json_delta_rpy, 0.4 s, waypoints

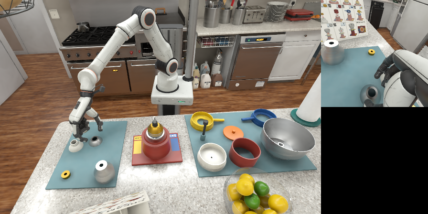R 592 -350 985, 17 30 -94, 82 -57 -3, 40, tips 22 24 170, 22 109 170, 9 61 105, -14 57 94, -30 56 84. Base. Camera 1152 64 1653, -76 -9 -64, -9 100 -3

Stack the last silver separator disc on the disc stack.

{"arm": {"position": {"x": 0.5, "y": -3.4, "z": -10.8}, "rotation": {"roll": -0.6, "pitch": -0.2, "yaw": -0.3}, "thumb": {"thumb_x": 0.2, "thumb_y": -0.3, "thumb_z": 0.0}, "middle": {"middle_x": 0.0, "middle_y": 0.0, "middle_z": 0.1}, "ring": {"ring_x": -0.1, "ring_y": 0.0, "ring_z": -0.5}, "little": {"little_x": 0.2, "little_y": 0.1, "little_z": -0.8}}}
